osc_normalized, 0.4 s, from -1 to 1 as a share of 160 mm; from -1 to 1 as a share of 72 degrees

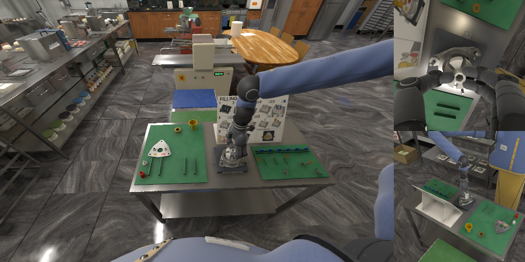R 556 -213 106, -5 -1 -100, -96 -27 5, 15, tips 0 -21 158, 15 15 160, -15 18 160. Base. Camera 136 -9 722, 68 -2 -73, -3 -100 0

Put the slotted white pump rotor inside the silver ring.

[0.002, -0.001, -0.072, 0.000, 0.000, 0.000, 0.99, 0.000, 0.000, 0.000, 0.000, 0.000, 0.000, 0.000, 0.000, 0.000, 0.000, 0.000, 0.000]
